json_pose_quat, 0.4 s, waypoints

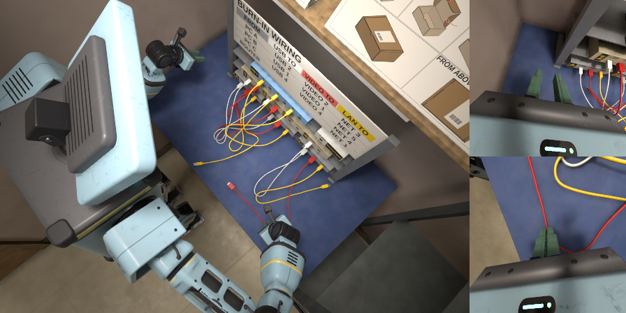R 298 -421 20, 0 26 -97, 100 -2 0, 2. L 513 244 185, 72 0 -70, -1 -100 -1, 24. Base. Camera 161 -379 1166, 19 21 -96, 76 -65 0
{"right": {"position": [0.298, -0.421, 0.020], "rotation": [0.092, -0.709, -0.693, -0.093], "gripper": 0.002}, "left": {"position": [0.513, 0.244, 0.185], "rotation": [0.001, -0.921, 0.003, -0.389], "gripper": 0.024}, "base": [0.000, 0.000, 0.000]}

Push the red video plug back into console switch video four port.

{"right": {"position": [0.297, -0.423, 0.019], "rotation": [0.091, -0.709, -0.693, -0.092], "gripper": 0.028}}
